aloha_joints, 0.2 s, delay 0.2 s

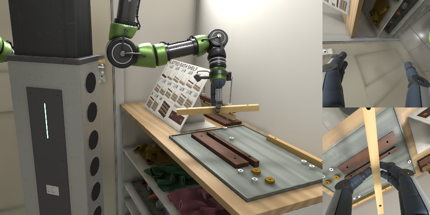R joints 61 -18 119 -35 -105 -82, 168 -476 166, 12 -3 -99, 96 25 11, 12, tips 0 -16 144, 12 13 147, -12 13 146. L joints -9 -48 111 0 -53 -1, 236 193 66, 76 -13 -64, -63 11 -77, 126, tips 0 75 145, 12 -74 147, -12 -74 147. Torso joints 790. Base. Camera -929 -583 475, 92 27 -28, 29 -96 2
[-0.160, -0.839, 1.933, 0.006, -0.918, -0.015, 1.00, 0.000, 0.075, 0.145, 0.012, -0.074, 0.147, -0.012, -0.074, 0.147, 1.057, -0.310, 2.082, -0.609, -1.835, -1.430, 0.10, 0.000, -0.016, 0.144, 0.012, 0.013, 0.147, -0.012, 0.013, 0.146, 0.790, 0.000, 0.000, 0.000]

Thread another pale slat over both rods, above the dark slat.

[-0.159, -0.839, 1.933, 0.006, -0.919, -0.017, 1.00, 0.000, 0.075, 0.145, 0.012, -0.074, 0.147, -0.012, -0.074, 0.147, 0.817, -0.141, 2.193, -0.630, -1.862, -1.872, 0.00, 0.000, 0.001, 0.137, 0.012, -0.002, 0.140, -0.012, -0.001, 0.140, 0.790, 0.000, 0.000, 0.000]
